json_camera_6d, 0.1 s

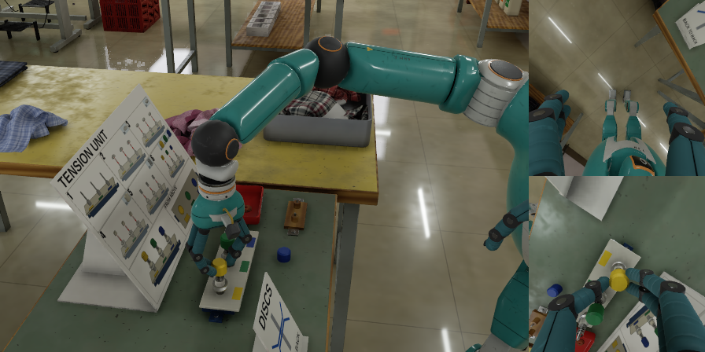R -77 150 970, -1 85 52, -90 22 -38, 21, tips 0 -18 145, 12 20 147, -12 20 147. L 348 115 676, 0 85 52, -63 -41 66, 126, tips 0 75 145, 12 -74 147, -12 -74 147. Camera 734, 0 -85 -52
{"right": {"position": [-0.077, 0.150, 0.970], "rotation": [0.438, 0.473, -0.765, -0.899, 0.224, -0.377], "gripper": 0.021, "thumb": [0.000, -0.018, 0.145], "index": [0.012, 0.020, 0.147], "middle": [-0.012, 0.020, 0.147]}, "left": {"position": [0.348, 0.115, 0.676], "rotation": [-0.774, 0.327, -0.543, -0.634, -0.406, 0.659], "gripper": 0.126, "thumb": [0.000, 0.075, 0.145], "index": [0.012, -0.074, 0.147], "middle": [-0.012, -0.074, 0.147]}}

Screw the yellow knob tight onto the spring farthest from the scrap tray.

{"right": {"position": [-0.078, 0.150, 0.969], "rotation": [0.097, 0.522, -0.847, -0.995, 0.045, -0.085], "gripper": 0.003, "thumb": [0.000, 0.002, 0.136], "index": [0.012, 0.000, 0.139], "middle": [-0.012, 0.000, 0.139]}, "left": {"position": [0.348, 0.115, 0.677], "rotation": [-0.774, 0.328, -0.542, -0.634, -0.406, 0.659], "gripper": 0.126, "thumb": [0.000, 0.075, 0.145], "index": [0.012, -0.074, 0.147], "middle": [-0.012, -0.074, 0.147]}}
